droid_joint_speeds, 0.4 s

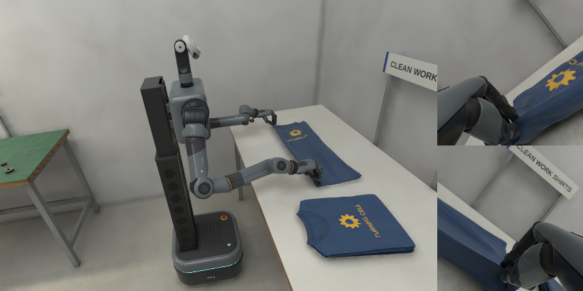R joints -9 29 -13 109 -6 -27 35, 586 -295 857, 53 3 -85, 85 3 53, 0, tips 16 37 125, 24 52 125, 6 53 125, -13 48 121. L joints -12 22 -9 112 -8 -29 30, 570 304 857, 53 2 -85, -85 -2 -53, 0, tips 16 -36 124, 24 -52 125, 6 -53 126, -13 -48 121. Torso joints 661. Base. Camera 94 -1243 1655, 5 86 -51, 99 -12 -11

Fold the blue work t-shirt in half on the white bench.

[0.32, 0.18, -0.04, -0.02, 0.26, -0.29, 0.01, 0.99, 0.000, 0.000, 0.000, 0.000, 0.000, 0.000, 0.000, 0.000, 0.000, 0.000, 0.000, 0.000, 0.32, 0.19, -0.02, -0.02, 0.22, -0.32, 0.03, 1.00, 0.000, 0.000, 0.000, 0.000, 0.000, 0.000, 0.000, 0.000, 0.000, 0.000, 0.000, 0.000, 0.002, 0.000, 0.000, 0.000]
